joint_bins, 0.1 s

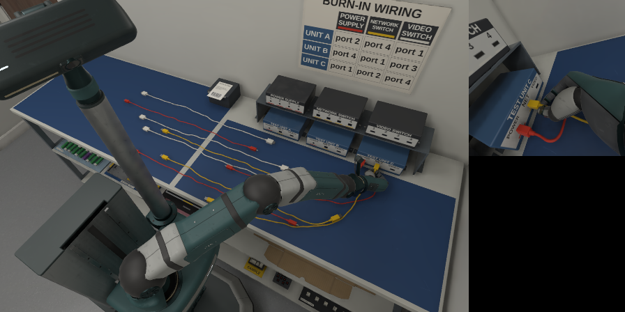R joints -57 69 62 -8 84, 477 714 886, -16 86 -49, 97 4 -25, 0, tips 15 38 124, 16 53 126, 6 43 68. Torso joints 632. Base. Camera 420 -36 1819, -38 49 -78, 86 51 -10

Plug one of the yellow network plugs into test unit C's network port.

128 129 126 129 128 0 128 129 128 128 127 128 128 128 128 128 128 128 128
